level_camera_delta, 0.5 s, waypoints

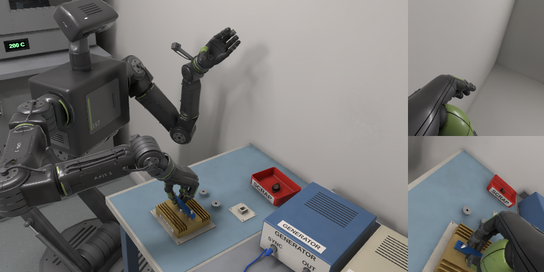R -31 697 804, -2 100 1, 83 1 55, 7, tips 16 34 124, 24 56 125, 6 57 125, -10 43 56, -22 42 51. L 53 364 1109, 3 -33 -94, -67 70 -26, 96, tips 15 12 123, 21 -106 124, 4 -106 125, -13 -107 122, -28 -104 102. Base. Camera 756, 3 52 85, 100 -5 0

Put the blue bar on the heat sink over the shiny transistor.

R500501501500500500493t500499500i500499500m500499500r500500500l500500500 L500500500t500500500i500500500m500500500r500500500 B500500500
